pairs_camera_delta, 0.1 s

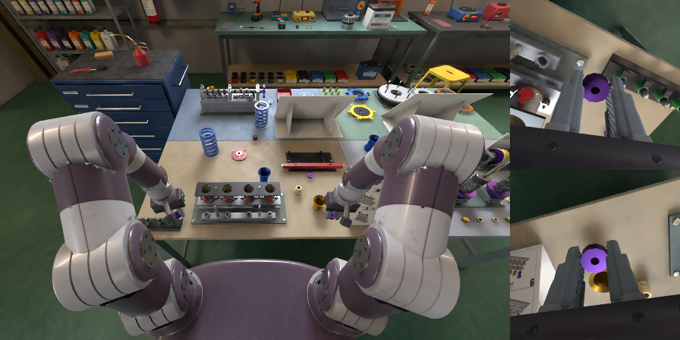R 282 164 715, 0 62 79, -100 -6 4, 26. L -285 160 718, 0 62 79, -96 21 -17, 26. Base. Head 0 52. Camera 1604, 0 -61 -79

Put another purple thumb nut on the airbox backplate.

R: position x=+0 y=+0 z=+0 grip=-10 | L: position x=+16 y=-15 z=+9 rotation rx=+0.4 ry=-12.0 rz=-15.4 grip=-26 | base forward=+0 left=+0 turn_left=+0.0 | head pan=+0.1 tilt=+0.0
